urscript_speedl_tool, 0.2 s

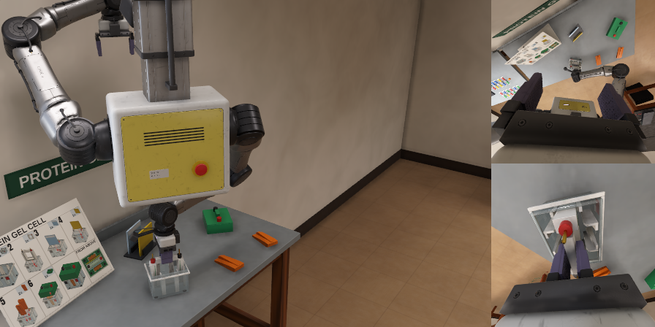R -265 945 1442, 0 100 0, -36 0 93, 14. L -436 288 1689, 0 100 1, 95 0 33, 94. Base. Camera 1069, 0 38 92, 100 -1 0

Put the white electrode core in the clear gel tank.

speedl(in_tool([0.001, -0.001, 0.041, 0.00, 0.00, 0.00]), a=5) # right
rq_move(254) # right
speedl(in_tool([0.000, 0.000, 0.000, 0.00, 0.00, 0.00]), a=5) # left
rq_move(0) # left
set_base([0.000, 0.000, 0.00])
